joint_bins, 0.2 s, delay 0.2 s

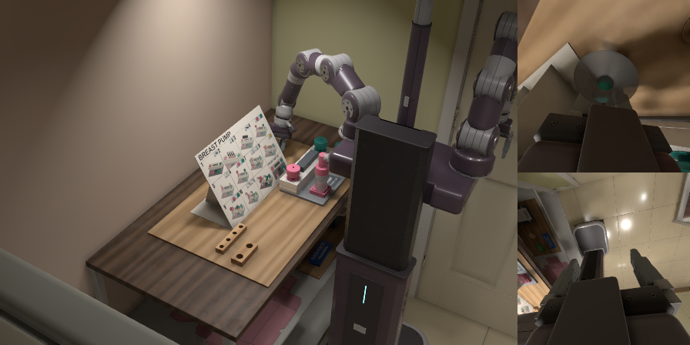R joints 3 14 0 148 0 18 -3, 289 -198 1140, 0 0 -100, 0 -100 0, 94. L joints 61 66 25 62 -32 41 15, 198 593 898, -38 2 -93, 70 -65 -30, 39. Torso joints 886. Base. Camera -1554 -422 2250, 69 43 -58, 53 -85 0

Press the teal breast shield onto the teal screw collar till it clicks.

128 128 128 128 128 128 129 255 128 126 128 129 128 128 127 81 128 128 128 128
